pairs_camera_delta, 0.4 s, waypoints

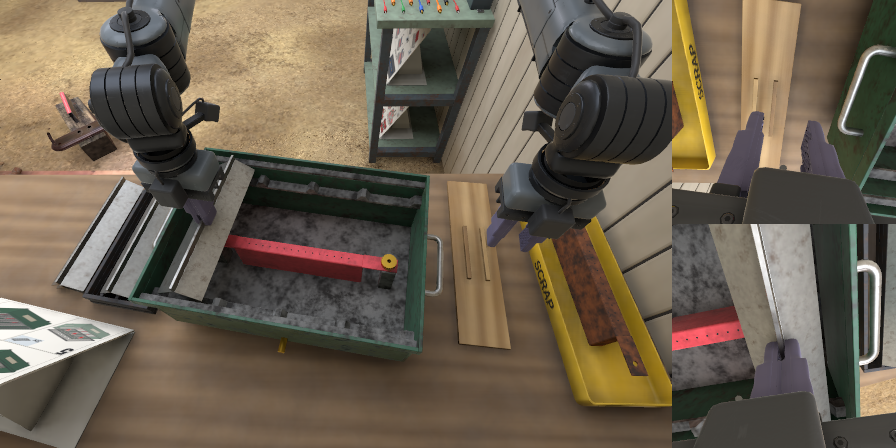R -207 -16 533, 1 54 84, -98 -15 10, 4. L 243 18 472, 1 52 85, -98 -15 10, 34. Base. Camera 640, -1 -51 -86

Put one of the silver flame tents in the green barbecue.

R: position x=+0 y=+14 z=+20 rotation rx=+1.4 ry=+0.2 rz=-0.2 grip=-3 | L: position x=+0 y=+0 z=+0 | base forward=+0 left=+0 turn_left=+0.0
